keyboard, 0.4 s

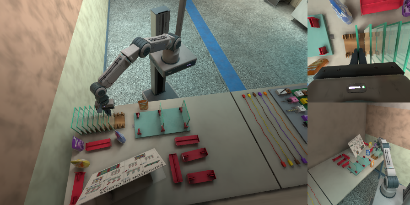R -310 834 427, 2 99 -17, -99 0 -14, 3. Base. Camera 1825, -1 85 53, 100 1 0

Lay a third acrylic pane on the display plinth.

> r20 x3
